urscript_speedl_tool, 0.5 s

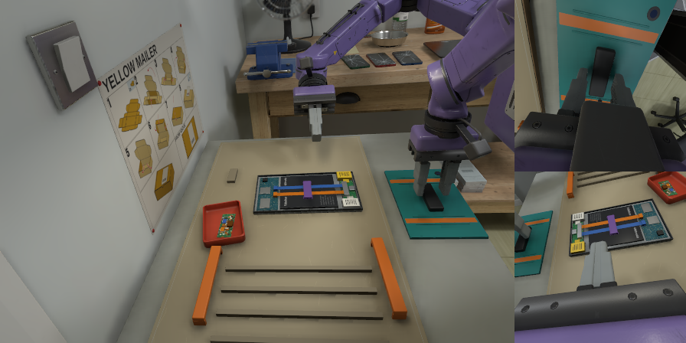R 96 359 678, -7 45 -89, -100 0 8, 0. L 292 414 527, 0 100 0, 100 0 -9, 36. Base. Camera 449, -6 55 83, 99 10 0

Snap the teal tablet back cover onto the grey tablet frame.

speedl(in_tool([0.000, 0.000, 0.000, 0.00, 0.00, 0.00]), a=5) # right
rq_move(255) # right
speedl(in_tool([0.000, 0.002, 0.028, 0.00, 0.00, 0.00]), a=5) # left
rq_move(158) # left
set_base([0.000, 0.000, 0.000])
